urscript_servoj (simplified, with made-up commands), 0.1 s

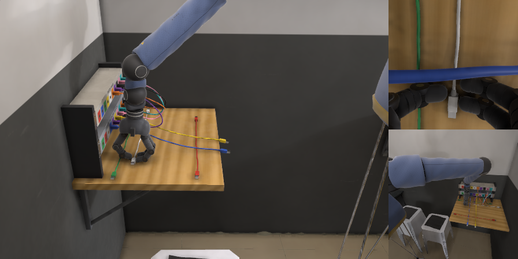R joints 84 47 -124 77 -47 2 -57, 821 -491 854, 9 1 -100, -100 0 -9, 16, tips 0 -20 159, 15 19 160, -15 19 160. Torso joints 931. Base. Camera 593 594 1557, 0 -88 -47, -100 -1 1
servoj([1.4678, 0.8192, -2.1568, 1.3450, -0.8290, 0.0280, -0.9959])
rq_move(228)
set_thumb([0.000, -0.020, 0.159])
set_index([0.015, 0.019, 0.160])
set_middle([-0.015, 0.019, 0.160])
set_torso([0.931])
set_base([0.000, 0.000, 0.0000])

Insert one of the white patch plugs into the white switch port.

servoj([1.4663, 0.8191, -2.1567, 1.3443, -0.8257, 0.0264, -0.9968])
rq_move(240)
set_thumb([0.000, -0.016, 0.159])
set_index([0.015, 0.015, 0.160])
set_middle([-0.015, 0.014, 0.160])
set_base([0.000, 0.000, -0.0002])
